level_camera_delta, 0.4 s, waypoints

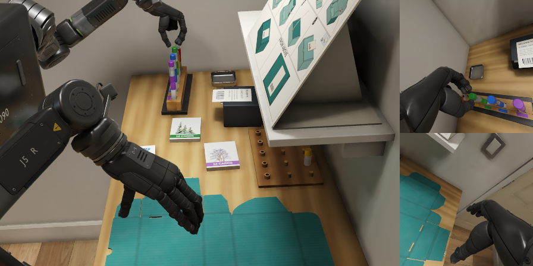R -90 544 618, 0 100 0, 99 0 -17, 96, tips 15 -12 123, 21 106 124, 4 106 125, -13 107 122, -28 104 102. L -112 618 1494, 0 100 0, -85 0 -53, 19, tips 15 -30 124, 23 -64 125, 7 -64 126, -10 -40 66, -22 -39 60. Base. Camera 807, -3 54 84, 100 5 0

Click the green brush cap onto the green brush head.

R500500500 L500500500500500500489t501489497i500506499m500507497r500500498l501500499 B500500500
